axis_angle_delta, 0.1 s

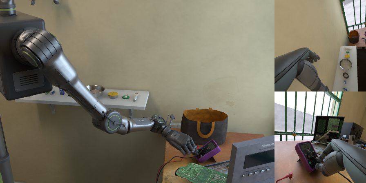R 736 -440 53, 47 -37 -80, -8 -92 37, 0, tips 19 45 147, 20 65 149, 7 53 75, -12 52 67, -27 50 61. L 337 369 761, 0 0 -100, -100 0 0, 114, tips 18 13 147, 25 -124 148, 5 -124 149, -15 -125 145, -33 -123 122. Camera -229 -1247 889, 55 74 -38, 80 -60 0

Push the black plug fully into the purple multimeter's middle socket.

right position: 0.3 -0.3 -0.2; rotation: 0.70 0.67 0.25 5.9; thumb: 0.5 3.6 -1.7; index: 0.7 -3.6 -2.0; middle: 0.0 -0.1 0.0; ring: 0.0 0.0 0.0; little: 0.1 -0.1 0.0
left position: 0.1 0.0 0.0; rotation: 0.79 -0.52 -0.33 0.1
